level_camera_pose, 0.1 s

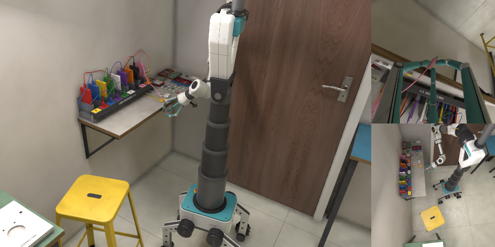R -80 945 1682, -63 72 30, -48 -6 -88, 18, tips 0 -16 199, 13 8 199, -12 7 199. Base. Camera 1737, 2 52 85, 100 -4 0
R480736670437572530452494412018t500500500i500500500m500500500 B500500500

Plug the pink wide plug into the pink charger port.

R480737671438578513460483410018t500501501i501501501m498501501
